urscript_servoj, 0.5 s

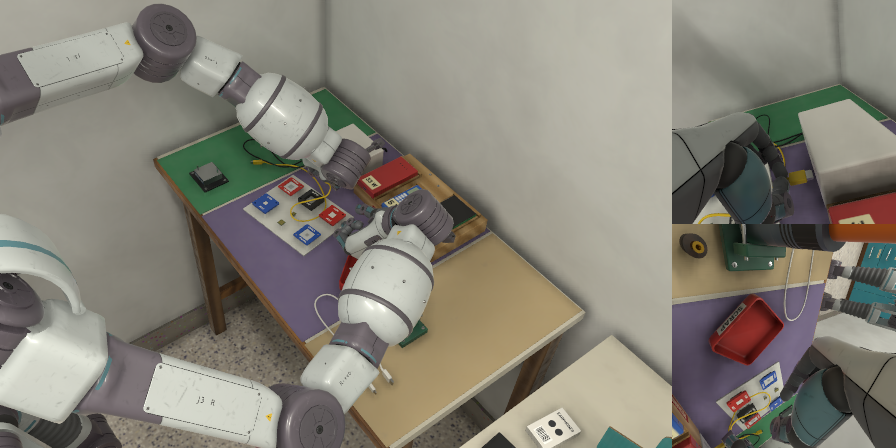R joints 51 23 -36 78 -91 90 -8, 717 -5 137, 29 90 -34, -79 3 -61, 13, tips 22 35 153, 23 82 155, 9 55 93. L joints 94 16 -125 66 -112 88 -14, 799 207 40, 26 14 -96, 18 -98 -9, 0, tips 24 -49 133, 28 -65 136, 9 -56 79. Torso joints 551. Base. Camera 87 -815 1234, 40 55 -74, 82 -58 1
servoj([0.8986, 0.4020, -0.6352, 1.3562, -1.5850, 1.5738, -0.1366]) # right
rq_move(228) # right
set_thumb([0.022, 0.035, 0.153]) # right
set_index([0.023, 0.082, 0.155]) # right
set_middle([0.009, 0.055, 0.093]) # right
servoj([1.6475, 0.2713, -2.1785, 1.1589, -1.9569, 1.5368, -0.2521]) # left
rq_move(255) # left
set_thumb([0.024, -0.049, 0.133]) # left
set_index([0.028, -0.065, 0.136]) # left
set_middle([0.009, -0.056, 0.079]) # left
set_torso([0.551])
set_base([0.000, 0.000, 0.0000])

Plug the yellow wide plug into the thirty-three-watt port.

servoj([0.9000, 0.4015, -0.6348, 1.3514, -1.5840, 1.5746, -0.1398]) # right
servoj([1.6347, 0.2353, -2.1844, 1.0942, -1.9540, 1.5591, -0.2653]) # left
set_thumb([0.026, -0.056, 0.130]) # left
set_index([0.029, -0.057, 0.132]) # left
set_base([0.000, 0.000, -0.0001])
